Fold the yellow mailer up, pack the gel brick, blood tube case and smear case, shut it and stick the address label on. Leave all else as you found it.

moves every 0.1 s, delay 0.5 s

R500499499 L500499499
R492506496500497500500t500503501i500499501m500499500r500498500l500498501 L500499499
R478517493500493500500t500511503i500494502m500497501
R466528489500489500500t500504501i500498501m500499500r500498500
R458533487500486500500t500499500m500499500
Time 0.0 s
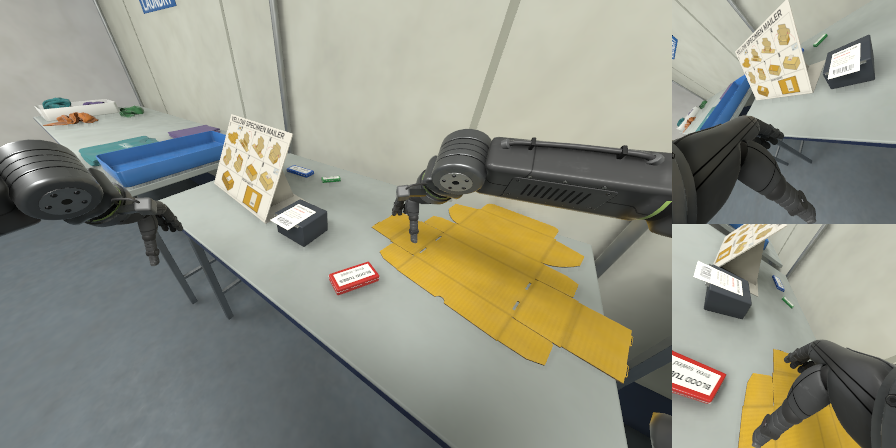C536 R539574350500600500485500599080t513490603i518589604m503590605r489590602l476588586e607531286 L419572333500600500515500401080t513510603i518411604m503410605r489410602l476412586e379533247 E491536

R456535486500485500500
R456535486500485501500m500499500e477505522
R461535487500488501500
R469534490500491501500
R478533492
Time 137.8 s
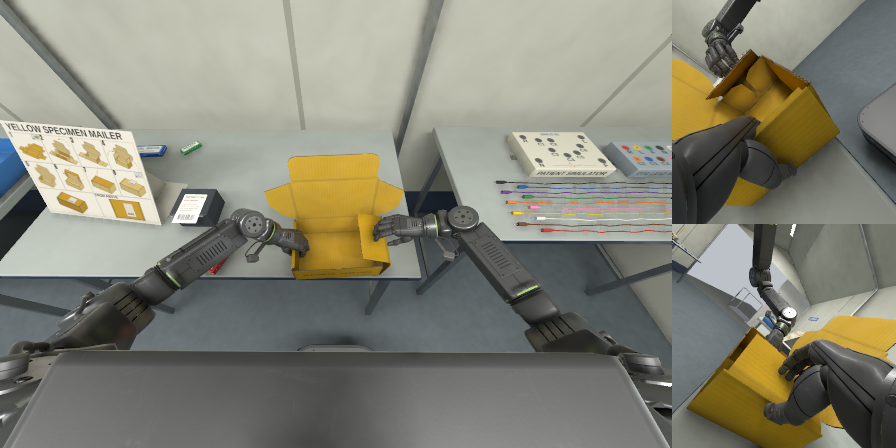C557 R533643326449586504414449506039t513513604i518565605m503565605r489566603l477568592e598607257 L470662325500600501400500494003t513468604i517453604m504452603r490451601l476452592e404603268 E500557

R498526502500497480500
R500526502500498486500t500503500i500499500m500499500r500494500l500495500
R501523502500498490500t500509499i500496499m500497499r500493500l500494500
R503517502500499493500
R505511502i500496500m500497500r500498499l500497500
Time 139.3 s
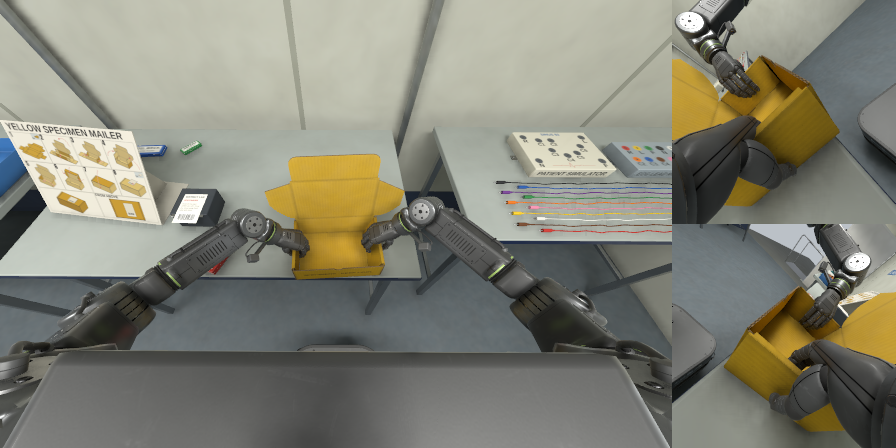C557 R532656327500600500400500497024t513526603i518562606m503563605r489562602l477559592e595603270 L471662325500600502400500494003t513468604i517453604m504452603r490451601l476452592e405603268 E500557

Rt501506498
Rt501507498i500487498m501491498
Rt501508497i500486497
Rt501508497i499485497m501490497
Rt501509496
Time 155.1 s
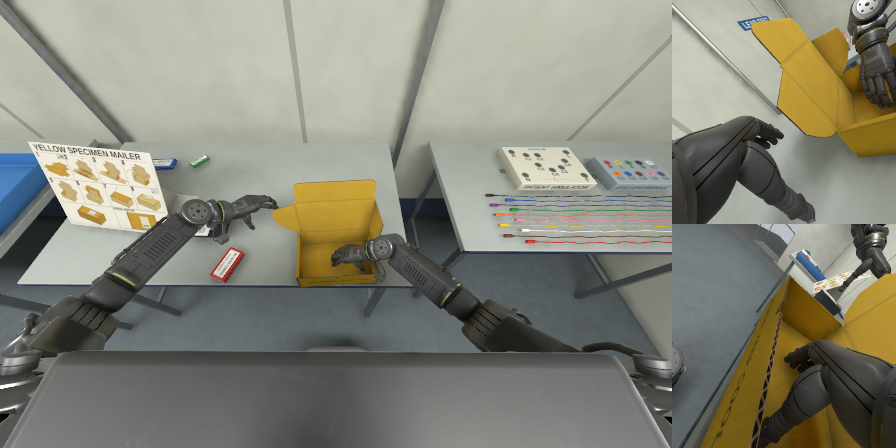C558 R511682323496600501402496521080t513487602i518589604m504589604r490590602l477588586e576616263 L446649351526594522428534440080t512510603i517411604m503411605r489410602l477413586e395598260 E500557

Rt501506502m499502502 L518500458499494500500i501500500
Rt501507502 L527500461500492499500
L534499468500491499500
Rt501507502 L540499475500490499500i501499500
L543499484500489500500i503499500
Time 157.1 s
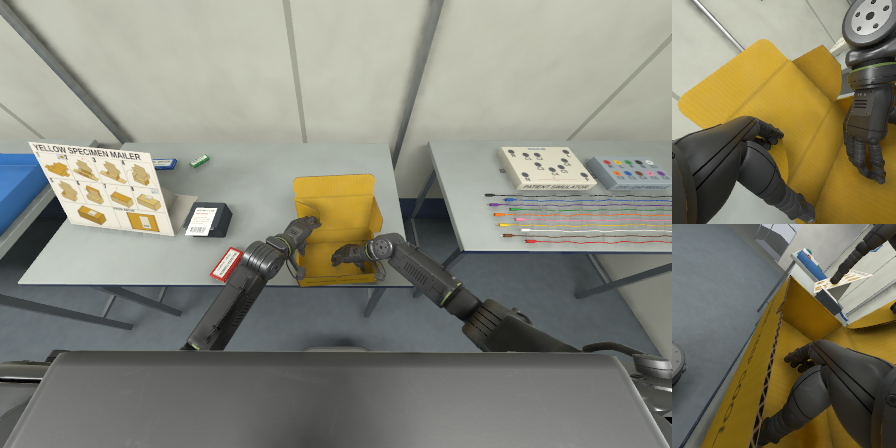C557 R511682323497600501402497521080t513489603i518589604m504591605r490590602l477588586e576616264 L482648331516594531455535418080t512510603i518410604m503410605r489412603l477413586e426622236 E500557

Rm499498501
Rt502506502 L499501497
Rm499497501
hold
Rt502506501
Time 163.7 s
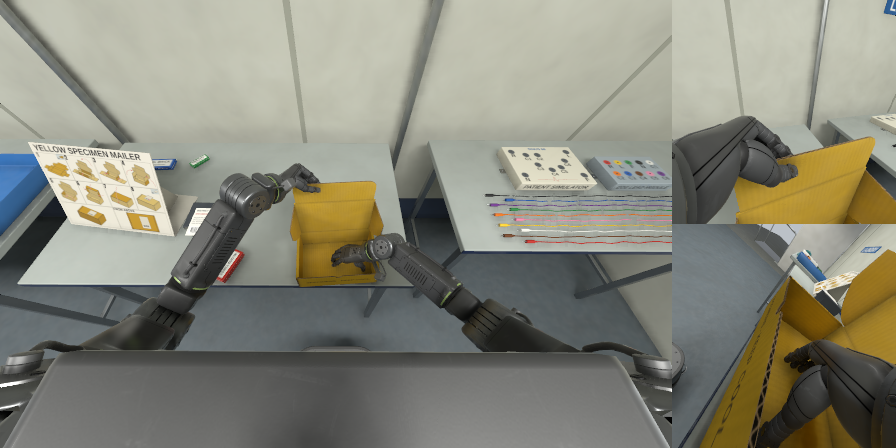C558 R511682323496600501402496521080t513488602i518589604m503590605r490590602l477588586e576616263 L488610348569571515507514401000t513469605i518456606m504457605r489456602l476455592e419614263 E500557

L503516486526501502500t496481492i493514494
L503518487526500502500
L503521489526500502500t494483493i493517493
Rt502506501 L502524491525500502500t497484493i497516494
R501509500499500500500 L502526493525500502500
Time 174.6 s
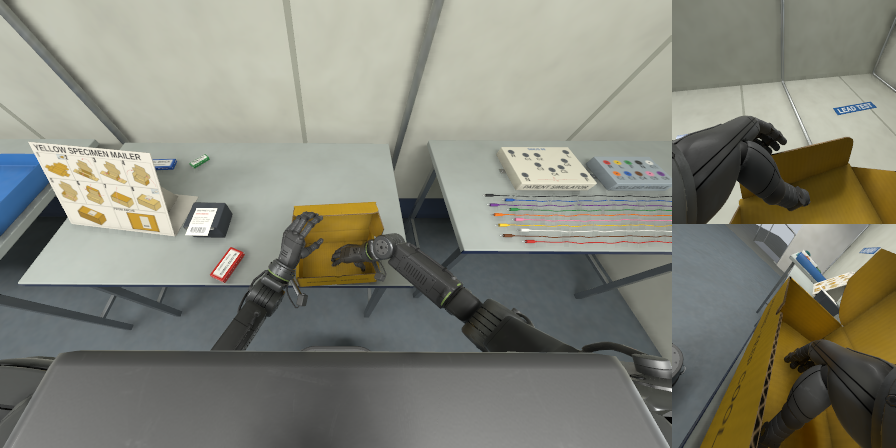C557 R511682323496600502402496521080t512488602i518589604m503590606r490590602l477588586e576616264 L490622323565525572502594466062t513498604i518424605m503423605r490423602l477421590e429621220 E500557

Rm500490502
hold
hold
hold
Rt499507501
hold
hold
R501509498
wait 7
R501507498 L499501497
R501499498 L494502480
R501487498 L487504463499500501500
R501468499m500490501 L476506459493499504500
R500449498t500501501m500497500 L466506467487498508500
R501438496t501497501m500507499 L459507477482497512500
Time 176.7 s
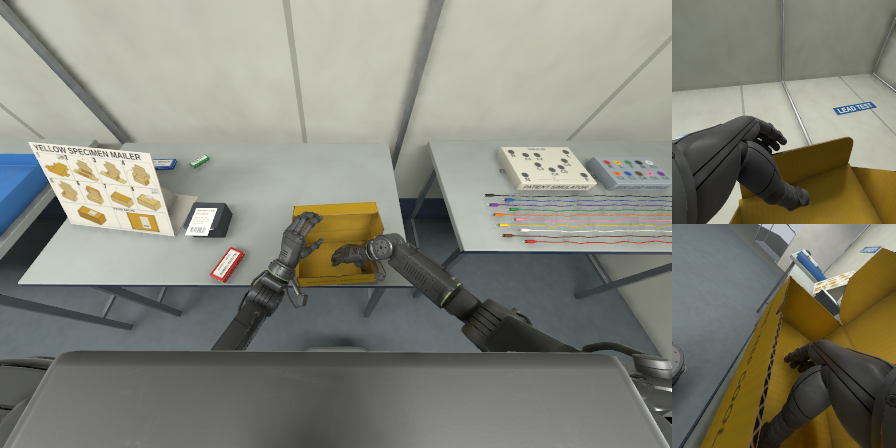C557 R511682323496600501402496521080t512488602i518589604m503590605r490590602l477588586e576616264 L490622323565525572502594466062t513498604i518424605m503423605r490423602l477421590e429621220 E500557

R503438491m500509499e521492497 L456507483480496514500
R508445478t501497500 L455508485479496514500
R517456467501500500500t501500500i500498500m500502499r500498501l500499501 L455509486478496514500
R535470469505502500500 L457511486478495514500
R553481481511505500500t500501500i500499500 L460515487479493515500
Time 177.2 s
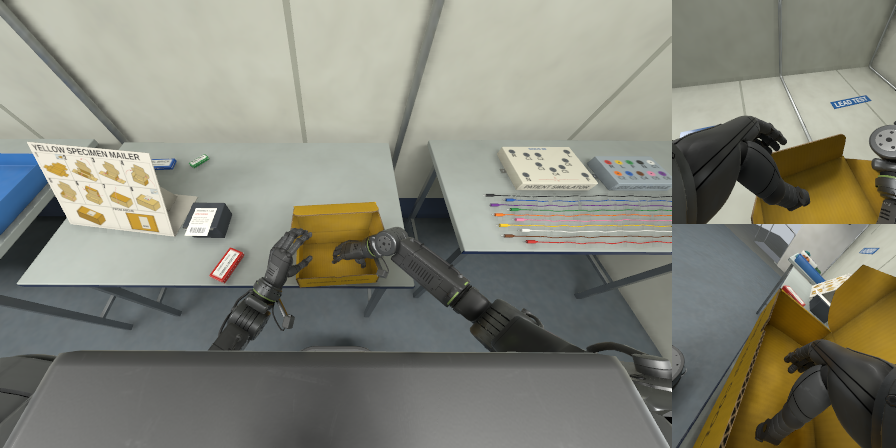C558 R511672322496600501402496521079t512493603i518589604m503581607r490590602l477588586e579615262 L482624311562534570498591458062t513498604i518424605m503423605r490423602l477421590e423615208 E500557

R567489493515507500500 L464519488480492516500
R573493500517508500500 L466523490481491516500
R575494502518508500500 L467525490481490516500
R575494503518508499500 L467526491481490516500
R573494503518508499500 L467527490481490516500
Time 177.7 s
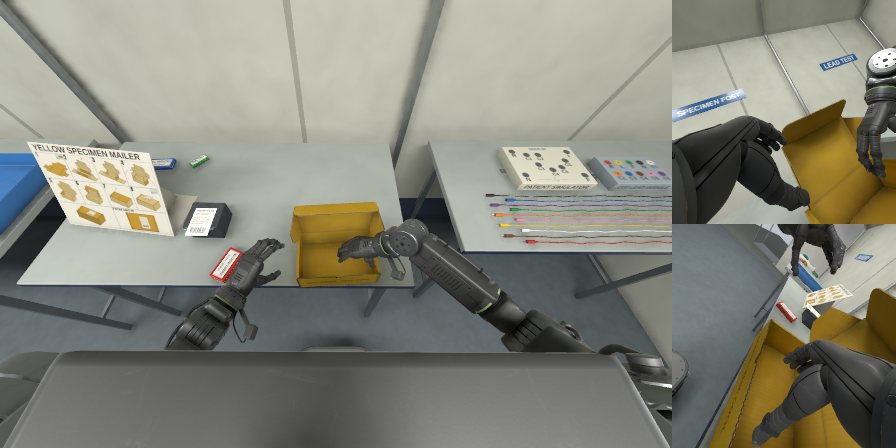C558 R518654314497600504402496522080t513491604i518587604m503588605r490589602l477587586e591611257 L464629305549565558485572432062t513498604i518424605m503423605r490423602l477421590e407602200 E500557

R568492505516510499500e533454473 L467527490480490516500e491494505
R553489509511514500500e519471478 L467527491480490516500
R536486514504519502500 L469525492481491515500
R522483518500523504500 L477519494487493512500
R516482520498525505500
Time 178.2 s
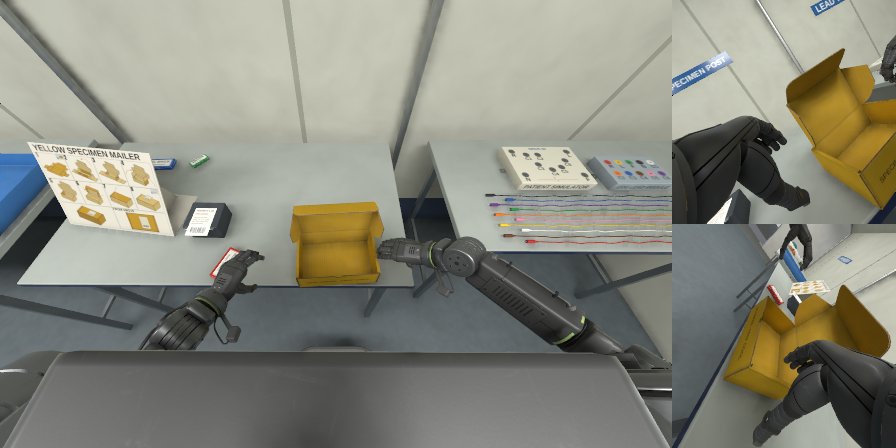C558 R546651315498596527405489531080t513491603i518588604m503588605r490588603l477587586e611598241 L449639301526586543482548414062t513498604i518424605m503423605r490423602l477421590e401595197 E500557

R515481521497526505500
R516481520497527505500 L498500499499500501500
R516480520497527505500
R515481520497526505500 L500500500
R515481521497526505500 L500500500
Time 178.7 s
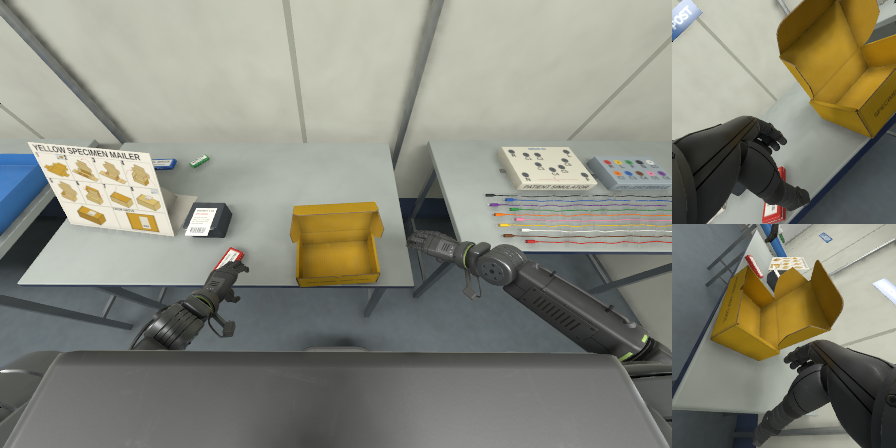C558 R564646320503593537415483550080t513491603i518588604m503588605r490588603l477587586e619587233 L437649297505597522486523404062t513498604i518424605m503423605r490423602l477421590e397593200 E500557

R515481521497526505500
R516481521497526505500
R515480520497526505500
R516480520497526505500
R515480520497526505500
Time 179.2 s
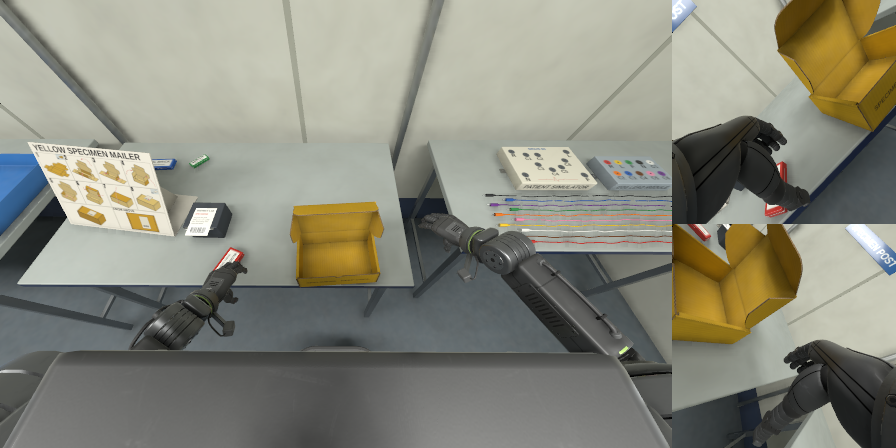C558 R571638328509595530439481577080t513491603i518588604m503588605r490588603l477587586e612597230 L436650297503598521486521403062t513498604i518424605m503423605r490423602l477421590e397594201 E500557

R515481521497526505500
R515480521498526505500
R516481521497526504500
R516480520497526505500e488504534
R515480520497525505500e496496535
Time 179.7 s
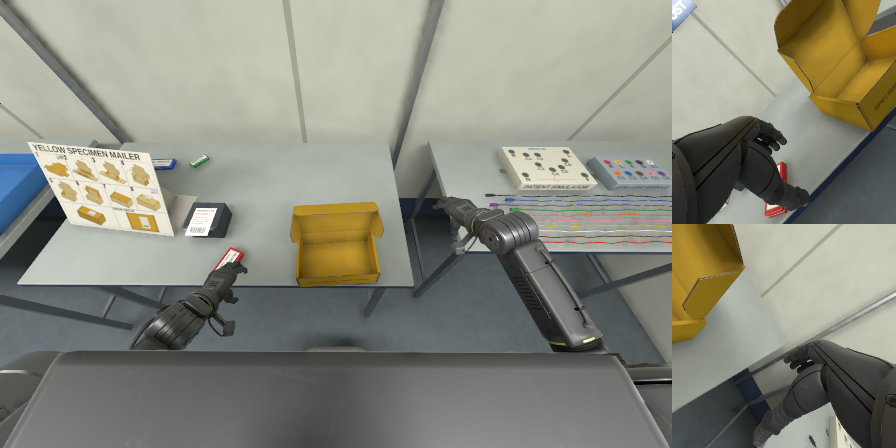C558 R577631336511597522472482594080t513491603i518588604m503588605r490588603l477587586e604606235 L436650297503598521486521403062t513498604i518424605m503423605r490423602l477421590e397594201 E500557

R514480521497525505500e523473536
R513480521497525505500e551442538
R515480521497525505500e564416540
R519481519497526505500e558404540
R522482517497527505500e541406539
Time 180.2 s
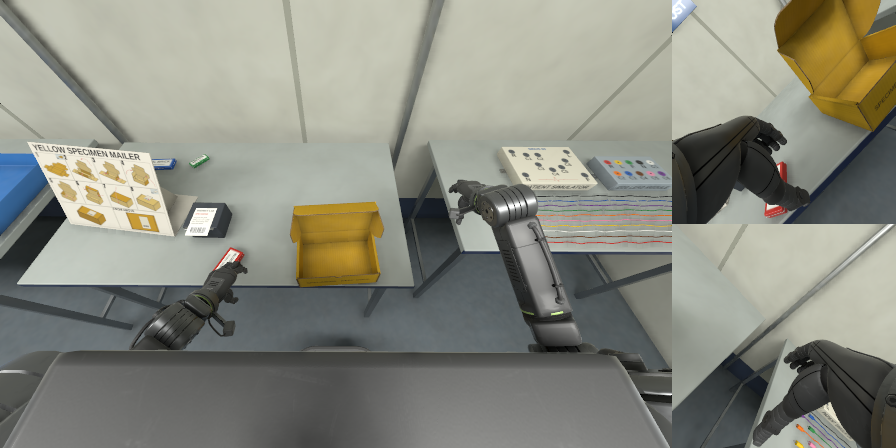C558 R583623344510599514508485599080t513491603i518588604m503588605r490588603l477587586e596611246 L436650297503598521486521403062t513498604i518424605m503423605r490423602l477421590e397594200 E500557

R523482516497527506500e525413536
R522481516497527506500e511423535
R521480517497527506500e501432533
R519480517497526505500e494443530
R515484513498519503500e493459522
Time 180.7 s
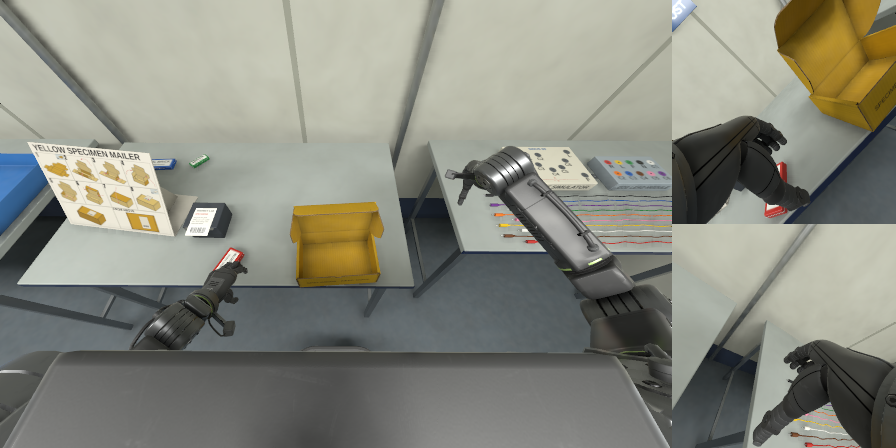C558 R587616353507600507541491591080t513491603i518588604m503588605r490588603l477587586e612590262 L436650296503598521486521403062t513498604i518424605m503423605r490423602l477421590e397594200 E500557

hold
hold
hold
R500498498500500500500
R499499499
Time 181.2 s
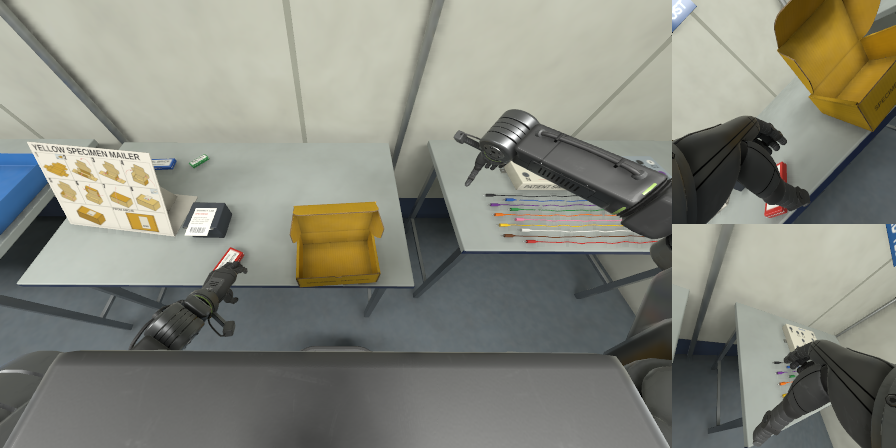C558 R595609360501600501572499570080t513491603i518588604m503588605r490588603l477587586e617560276 L436650296503598521486521403062t513498604i518424605m503423605r490423602l477421590e397594200 E500557

hold
hold
L499499498
hold
hold
hold
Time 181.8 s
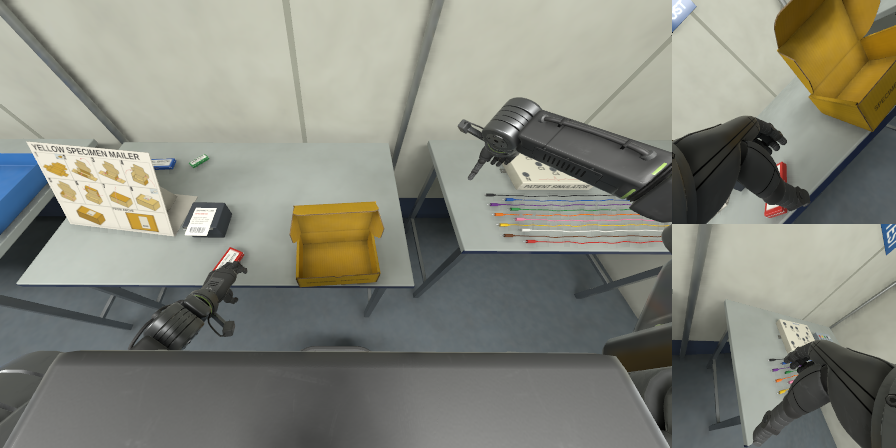C558 R597607361500600500575500566080t513491603i518588604m503588605r490588603l477587586e616553279 L436649296503598521486521403062t513498604i518424605m503423605r490423602l477421590e397593200 E500557

hold
B501501501
B505504505
B511509511
B517514518
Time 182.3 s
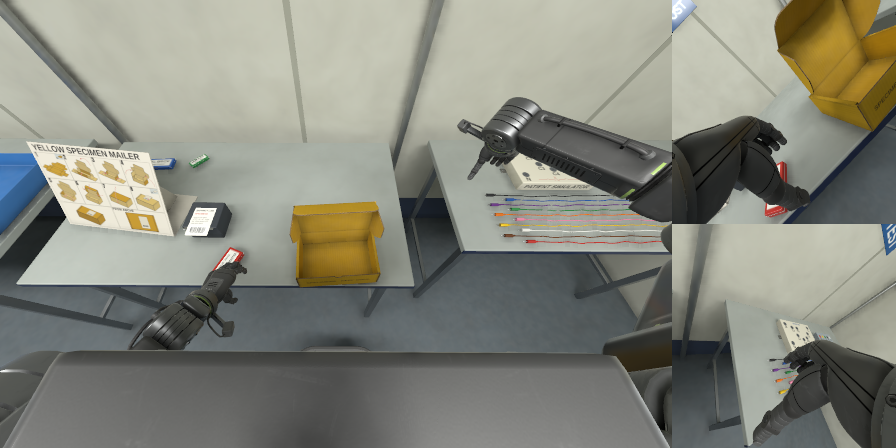C558 R597607361500600500575500566080t513491603i518588604m503588605r490588603l477587586e616553279 L436649296503598521486521403062t513498604i518424605m503423605r490423602l477421590e397593200 E500557

B522519524
B527523529
B532528535
R499499499 B537532540
B541536545
B544539548
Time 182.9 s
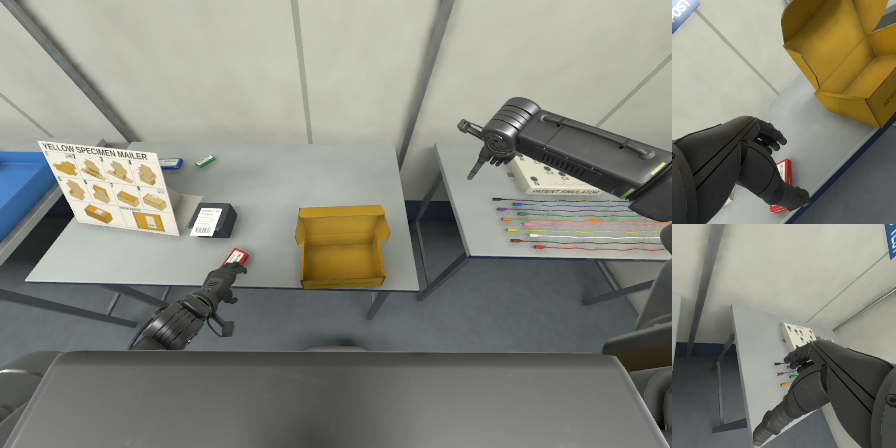C557 R596607362500600500575500566080t513491603i518588604m503588605r490588603l477587586e615554281 L435649297503598521486521403062t513498604i518424605m503423605r490423602l477421590e396593201 E500557

B547543552
B550546556
B553548559
B555550561
B556551562
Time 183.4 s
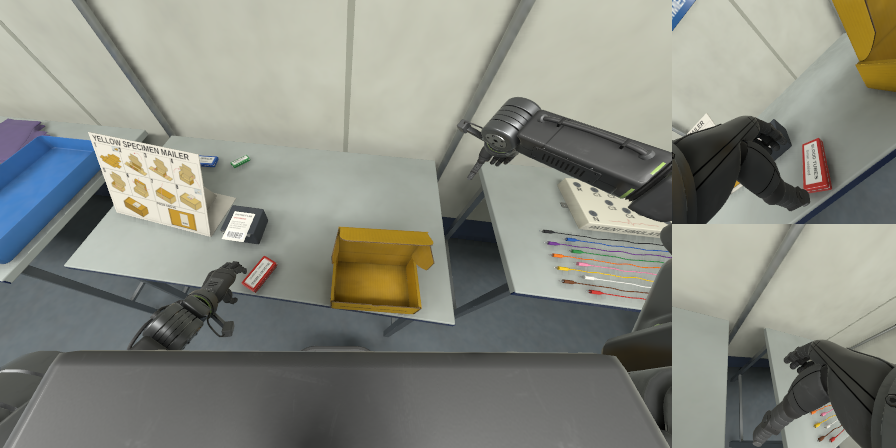C558 R596607362500600500575500566080t513491603i518588604m503588605r490588603l477587586e615553280 L435649296503598521486521403062t513498604i518424605m503423605r490423602l477421590e396593200 E500557

B557552563
B557552564
B557552563
B556551562
B554550560
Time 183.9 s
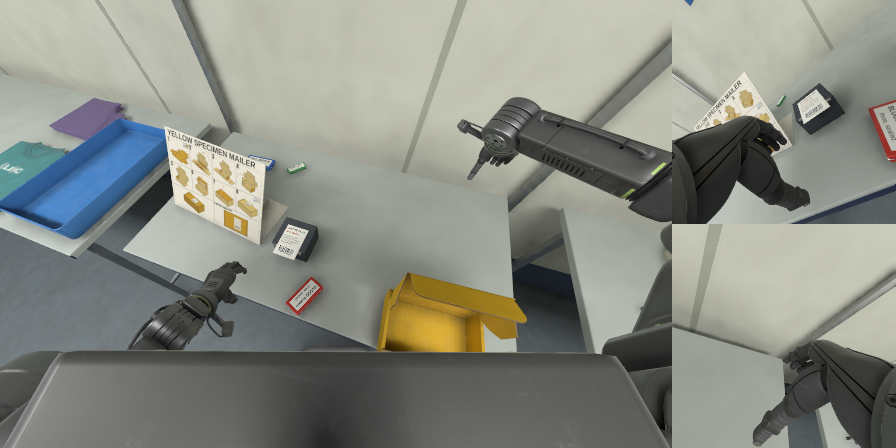C558 R596607361500600500575500566080t513491603i518588604m503588605r490588603l477587586e615553279 L436649296503598521486521403062t513498604i518424605m503423605r490423602l477421590e397593200 E500557

B552548558
B550546556
B548542552
B544539548
B540535544
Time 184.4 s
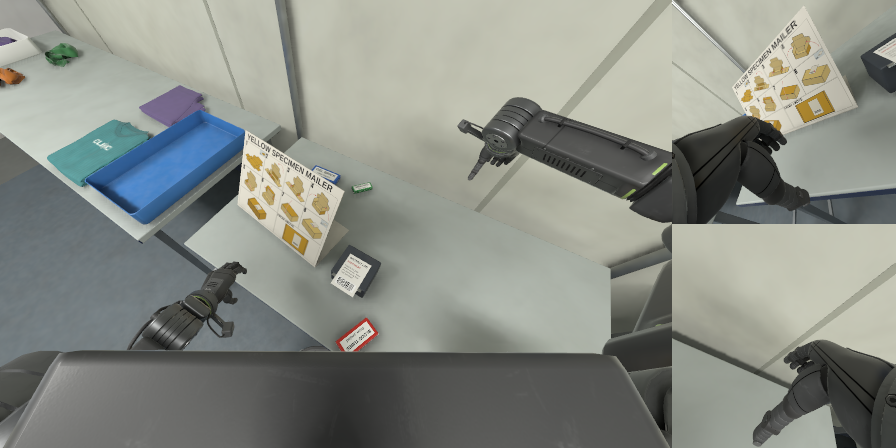C558 R597607361500600500575500566080t513491603i518588604m503588605r490588603l477587586e616553279 L436649296503598521486521403062t513498604i518424605m503423605r490423602l477421590e397593199 E500557

B536532540
B531527534
B526523528
B521518523
B516513517
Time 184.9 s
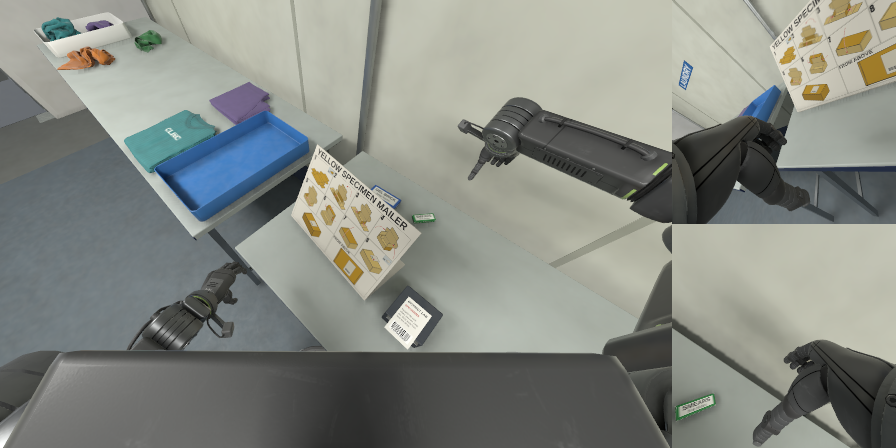C558 R597607361500600500575500566080t513491603i518588604m503588605r490588603l477587586e617553278 L436649296503598521486521403062t513498604i518424605m503423605r490423602l477421590e398593199 E500557

B510508511
hold
hold
hold
hold
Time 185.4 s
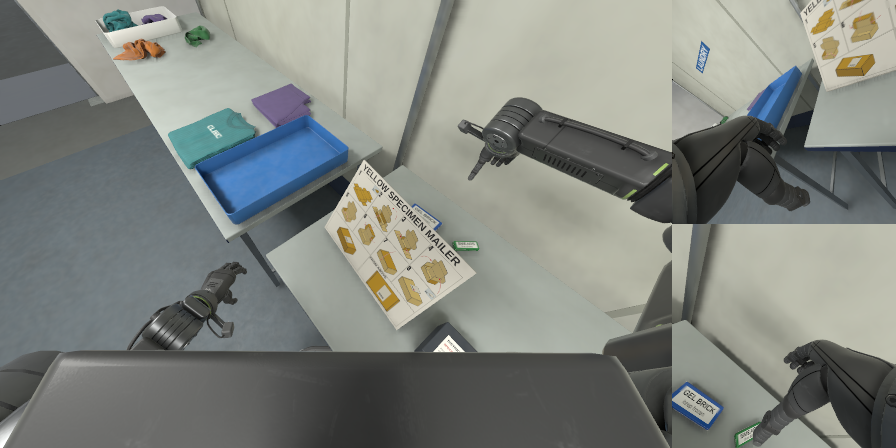C558 R597607361500600500575500566080t513491603i518588604m503588605r490588603l477587586e617553278 L436649295503598521486521403062t513498604i518424605m503423605r490423602l477421590e398593199 E500557

hold
hold
hold
hold
hold
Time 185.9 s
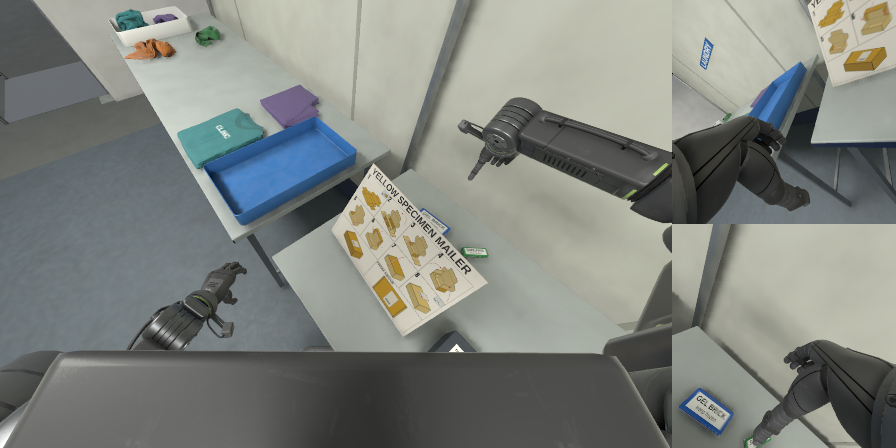C558 R597607361500600500575500566080t513491603i518588604m503588605r490588603l477587586e616553279 L436649296503598521486521403062t513498604i518424605m503423605r490423602l477421590e397593200 E500557

hold
R500502499 L500503499
R499508499e499508501 L500508500e500509501
R499515499e500516501 L500515499e500516501
R500522499e500524500 L499522499e499523501
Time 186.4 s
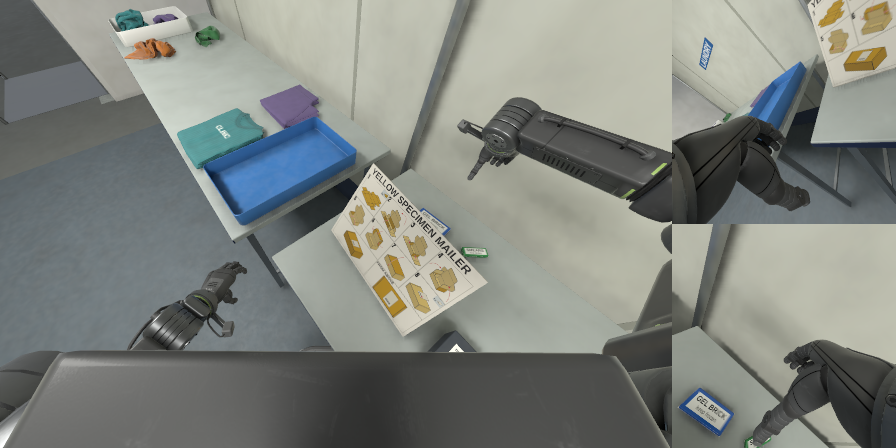C558 R597607361500600500575500566080t513491603i518588604m503588605r490588603l477587586e616553279 L436649296503598521486521403062t513498604i518424605m503423605r490423602l477421590e397593200 E500557

R500528499e500528501 L499528499e500528500
R500534499e499531501 L500534499e502532500
R500533499e499531501 L500534499e502532501
R500531499e499531501 L500532499e501530501
R500528499e500529500 L500529499e500528501
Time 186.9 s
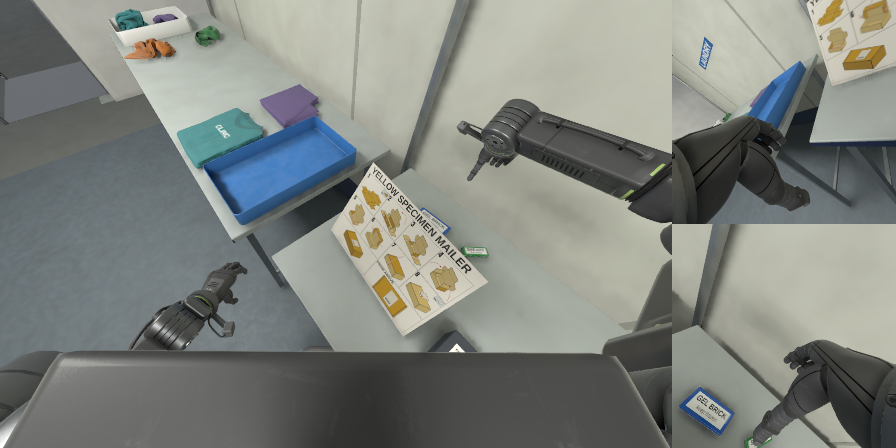C558 R597608361500600500575500566080t513491603i518588604m503588605r490588603l477587586e616554279 L436650296503598521486521403062t513498604i518424605m503423605r490423602l477421590e397593200 E500557

R499526499e500528500 L500527499e500528501
R499526499e500528500 L500527499e500528500
R500526499e500527500 L500526499e499528500
R500528499e500529500 L499528499e500529500
R500529499e500529500 L499529499e500529501
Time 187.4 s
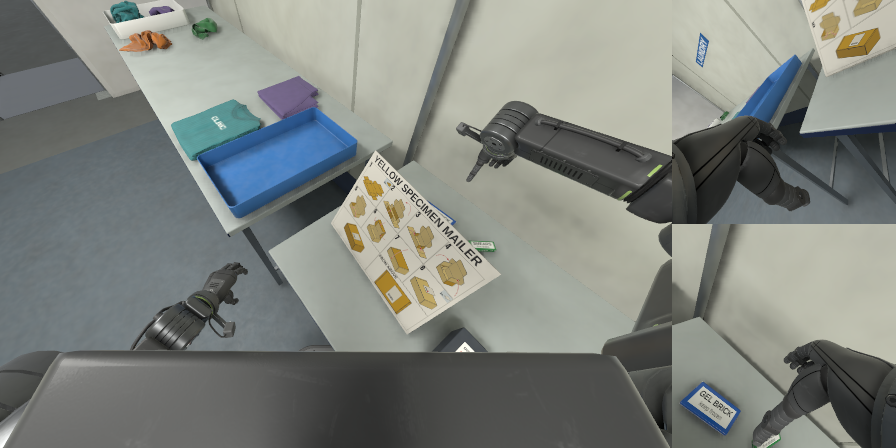C558 R597609361500600500575500566080t513491603i518588604m503588605r490588603l477587586e616554279 L436651296503598521486521403062t513498604i518424605m503423605r490423602l477421590e398594200 E500557

R500527499e500528500 L499528499e500528501
R500526499e500527500 L500526499e499528501
R500527499e500528501 L500528499e500529501
R499528499e500529500 L500528499e500529501
R499528499e500529501 L500528499e500529501
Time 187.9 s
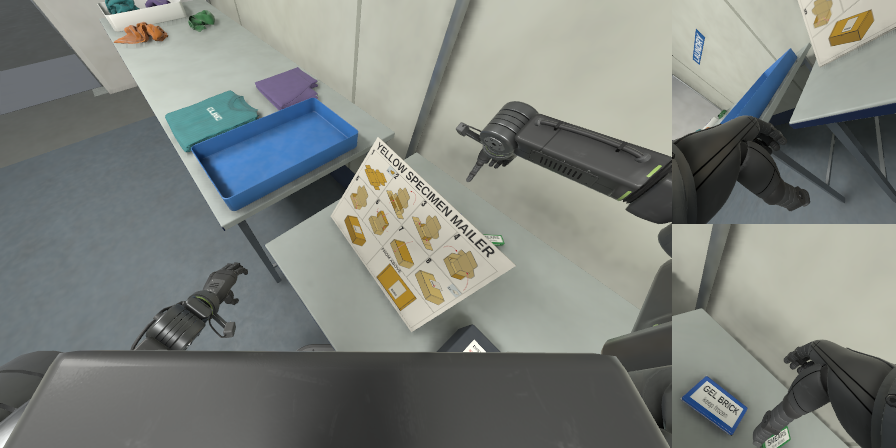C558 R597609361500600500575500566080t513491603i518588604m503588605r490588603l477587586e616554279 L436651296503598521486521403062t513498604i518424605m503423605r490423602l477421590e398594200 E500557

R499527499e500529500 L500527500e500529501
R500524499e500528500 L500525500e499528501
R500520499e500525500 L500521499e497525501
R500513499e500518500 L500514499e497517501
Le498509500
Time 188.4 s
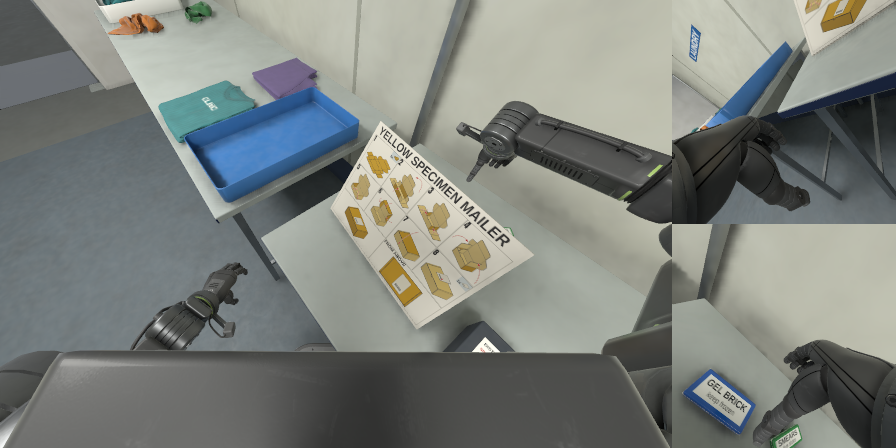C558 R597609361500600500575500566080t513491603i518588604m503588605r490588603l477587586e616554279 L436651296503598521486521403062t513498604i518424605m503423605r490423602l477421590e398594200 E500557

hold
hold
hold
R499513499e498499503
R499526500e496498506
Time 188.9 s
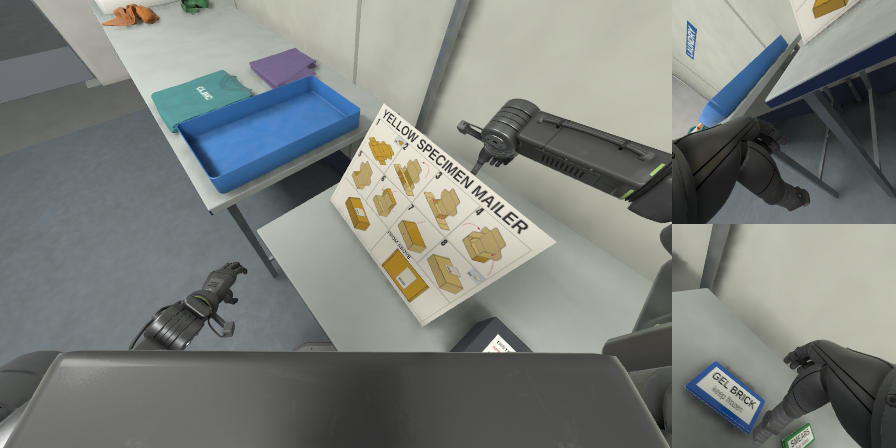C558 R597607361500600500575500566080t513491603i518588604m503588605r490588603l477587586e616553279 L436650296503598521486521403062t513498604i518424605m503423605r490423602l477421590e397593200 E500557

R499537500500501500500e494500508
R499540500e493504509
R499541500
R499539499500501500500
R499528499
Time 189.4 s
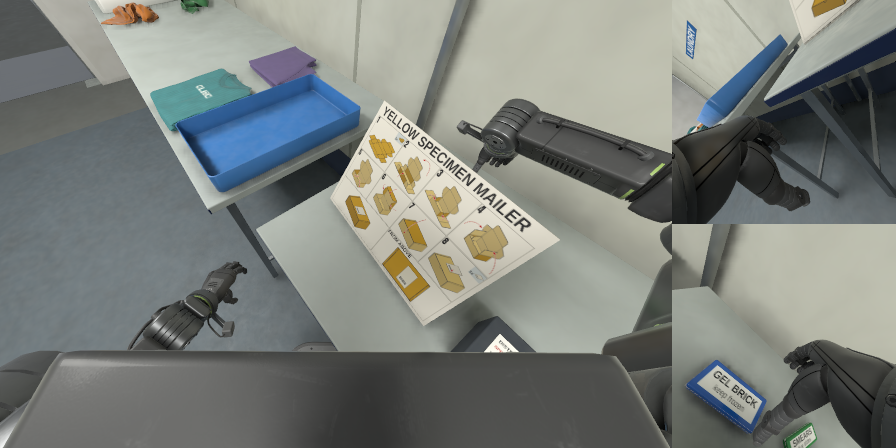C558 R597609361500600500575500566080t513491603i518588604m503588605r490588603l477587586e616554279 L436649296503598521486521403062t513498604i518424605m503423605r490423602l477421590e397593200 E500557

hold
R500505499
hold
hold
hold
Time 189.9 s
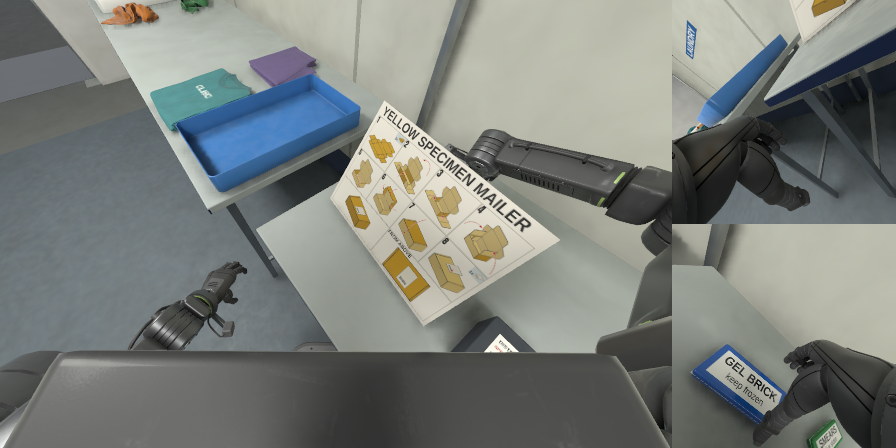C558 R596625362500600500576500565080t513491603i518588604m503588605r490588603l477587586e613556282 L436649296503598521486521403062t513498604i518424605m503423605r490423602l477421590e397593200 E500557

hold
hold
R499498498
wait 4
R500509499500501500500
R500517498500502500500
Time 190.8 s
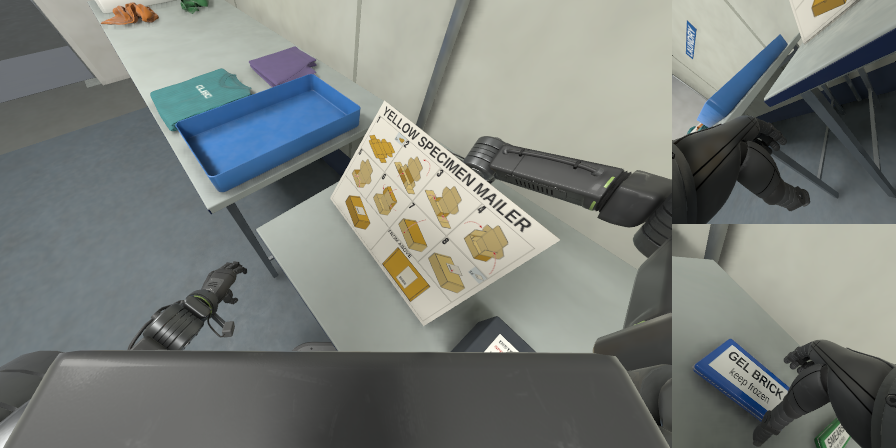C558 R596627362500600500576500565080t513491603i518588604m503588605r490588603l477587586e613557283 L436649296503598521486521403062t513498604i518424605m503423605r490423602l477421590e397593200 E500557

R500521498
R499518499
R500511499
R500505499
hold
hold
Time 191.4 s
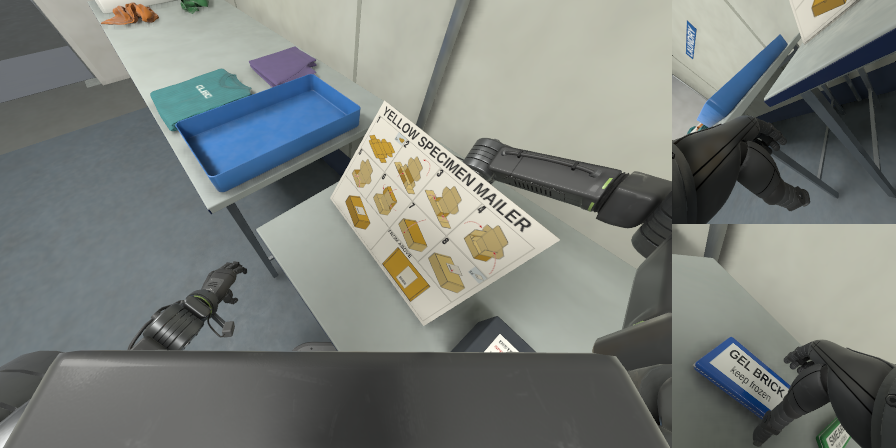C558 R596629361500600500577500564080t513491603i518588604m503588605r490588603l477587586e612558283 L436649296503598521486521403062t513498604i518424605m503423605r490423602l477421590e397593200 E500557

Rt500503501i500494501m500497500r500498500l500498501
Rt500505501i500492501m500495500r500496500l500496502
Ri500492501m500495500l500497502
Ri500494500m500495500r500496500l500499501
Ri500495500m500495500r500496500l500499501
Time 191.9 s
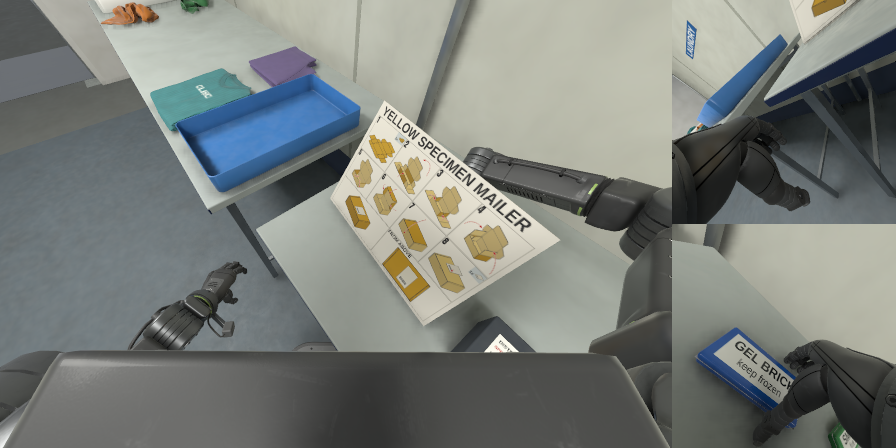C558 R596634361500600500578500563080t513491603i518588604m503588605r490588603l477587586e611560284 L436649296503598521486521403062t513498604i518424605m503423605r490423602l477421590e397593200 E500557

Ri500495500m500495500r500496500l500497502
Rt500495499i500495500m500495500r500496500l500496502
Ri500495500m500495500r500496500l500496502
Ri500495500m500495500r500496500l500497501
Ri500495500m500495500r500496500l500496502
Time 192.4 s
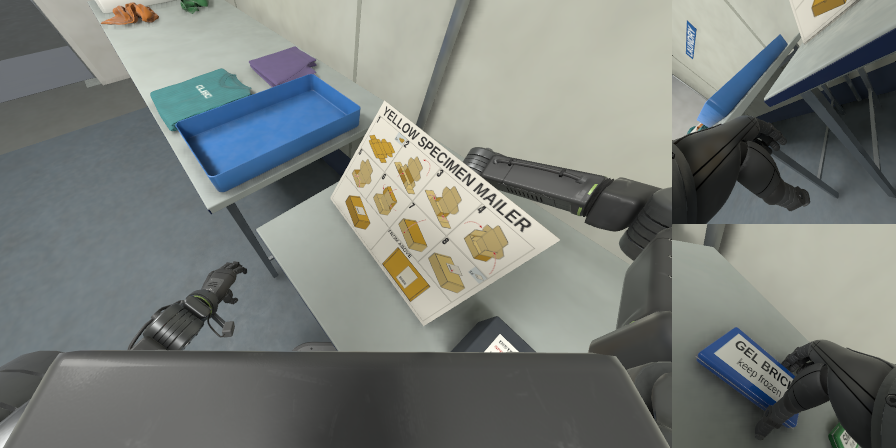C558 R596634361500600500578500563071t513496604i518578605m503582605r490583603l477584588e611560284 L436649296503598521486521403062t513498604i518424605m503423605r490423602l477421590e397593200 E500557

Ri500495500m500495500r500496500
Ri500495500m500495500r500496500l500493501
Ri500495500m500495500r500496500
Ri500495500m500495500r500496500l500495500
Ri500495500m500495500r500496500l500496500
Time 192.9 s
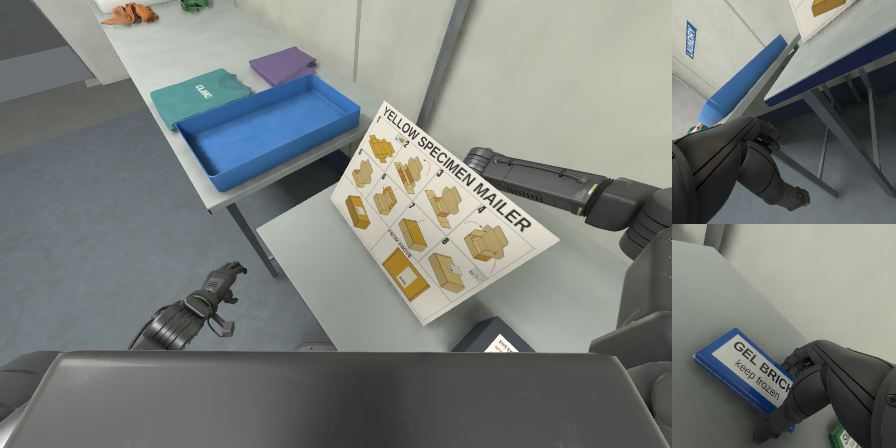C558 R596634361500600500578500563068t513491604i518571605m504574605r490577602l477578591e611560284 L436649296503598521486521403062t513498604i518424605m503423605r490423602l477421590e397593200 E500557

Ri500495500m500495500r500495500l500495500
Ri500497500m500495500r499495500l500495500
Ri500501500m500495500r499495500l500496500
Ri500501500m500495500r500495500l500495500
Rm500495500r500494500l500495500
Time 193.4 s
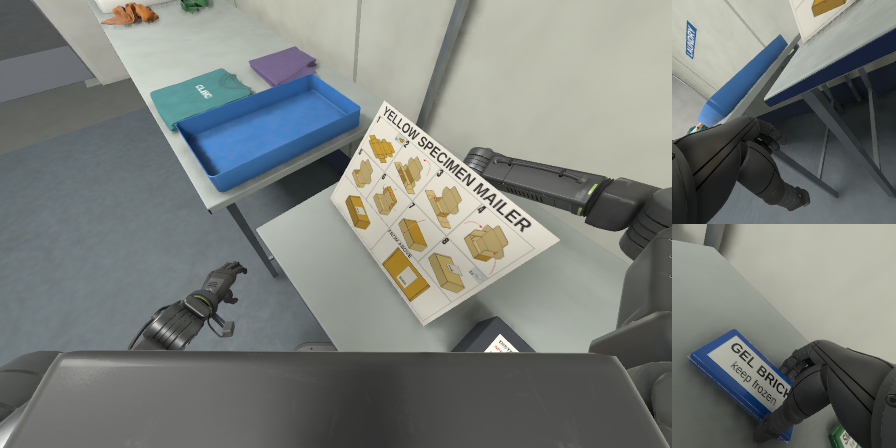C558 R596634361500600500578500563061t513491604i518564605m504566605r490571602l477570592e611560284 L436649296503598521486521403062t513498604i518424605m503423605r490423602l477421590e397593200 E500557

Rt500508502i500496499m500500499r500491500l500494500
Rt500516503i500493499m500499499
Rt500523504i500490498m500497499
Rm500495499r501496499
Ri499489498r501494498l500499500
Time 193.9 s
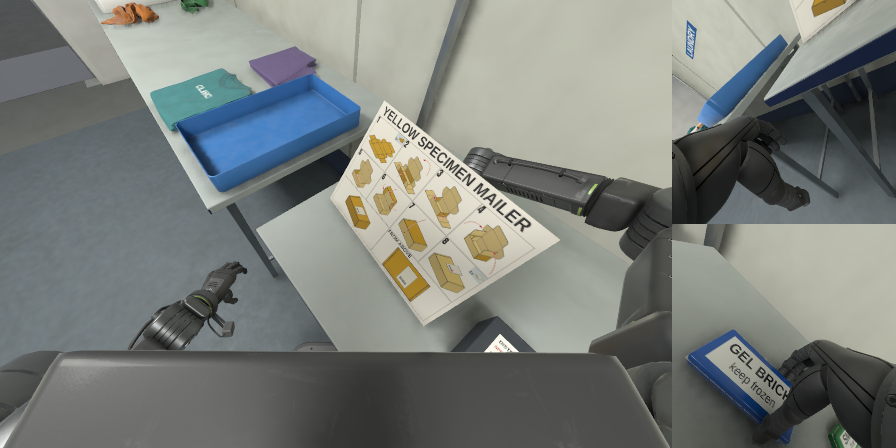C558 R596634361500600500578500563058t513490603i518562606m504560605r489563603l477562592e611560284 L436649296503598521486521403062t513498604i518424605m503423605r490423602l477421590e397593200 E500557

Rt498520502m500494498
Rr500495498
hold
hold
R500494499
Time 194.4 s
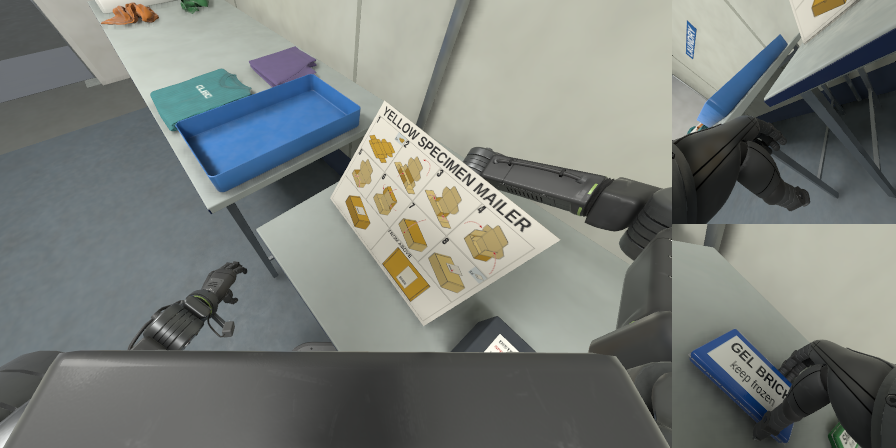C558 R596634361500600500577500563055t514493605i518561605m503561605r489559603l477557592e611560284 L436650296503598521486521403062t513498604i518424605m503423605r490423602l477421590e397593200 E500557

R500486499
R500471500
R500458499e506481497
R499447500t498519502r501497499e508476494
R500445498500499500500e508470494
R502456496501493499500e510476489
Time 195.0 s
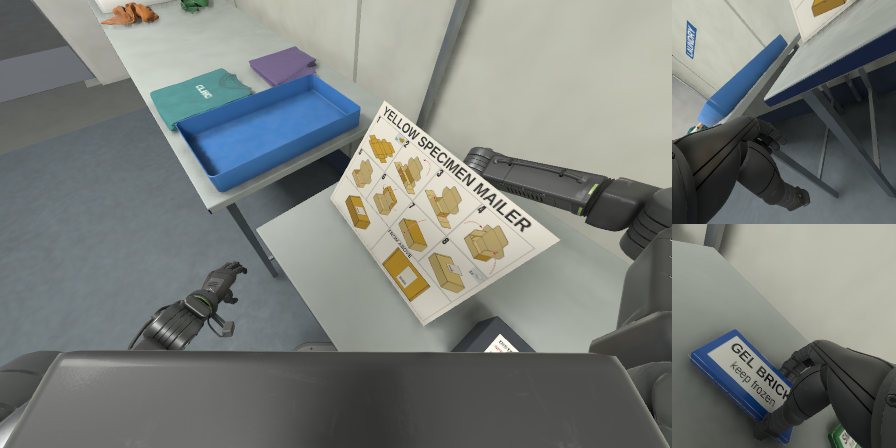C558 R596633361500600500577500563054t513494604i517561606m503560605r489559602l477557592e611560284 L436649296503598521486521403062t513498604i518424605m503423605r490423602l477421590e397593200 E500557

R505471492502486499500
R506484489503481499500
R508490488503478499500
R508492488503477499500
R508492488503477499500
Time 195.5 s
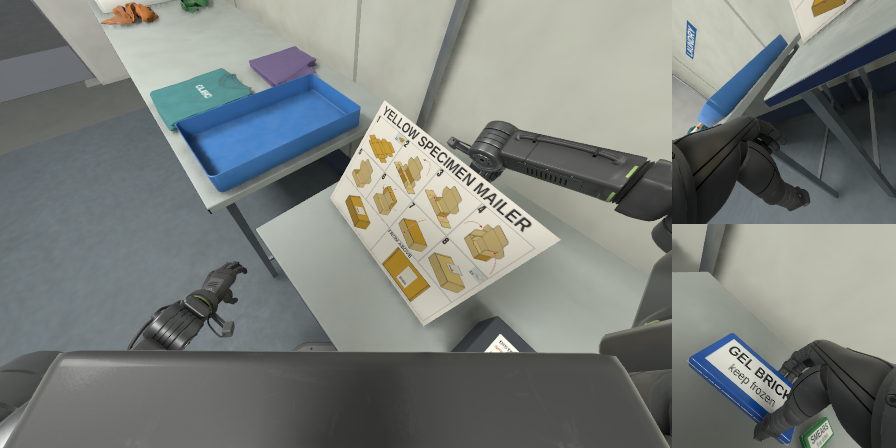C558 R596616361500600500577500564054t513494604i517561606m503560605r490559602l477557592e614553282 L436649296503598521486521403062t513498604i518424605m503423605r490423602l477421590e397593200 E500557

R507492488503477499500
R507492487503477499500
R508492487503477499500
R508492488504477499500
R508492488504477499500
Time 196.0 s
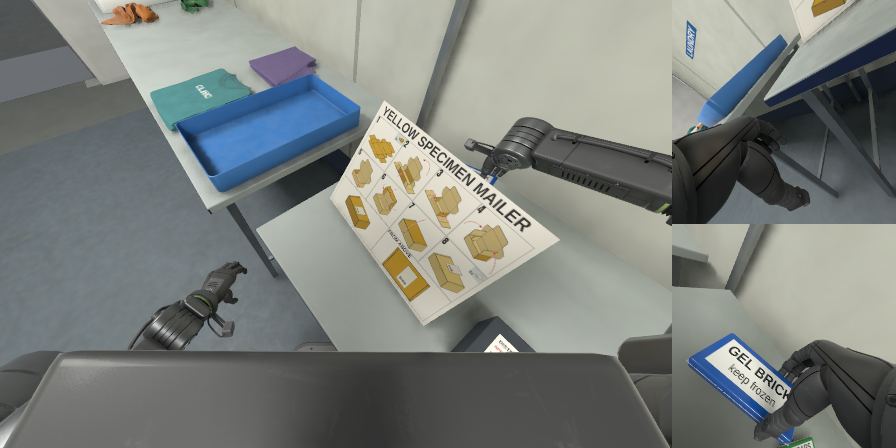C558 R599610358501600504558496582054t513494604i517561606m503560605r490559602l477557592e620549273 L436649296503598521486521403062t513498604i518424605m503423605r490423602l477421590e397593200 E500557

R508492488503477499500
R508492488503477499500
R508492488503477499500
R508492487503477500500
R507492488503478500500
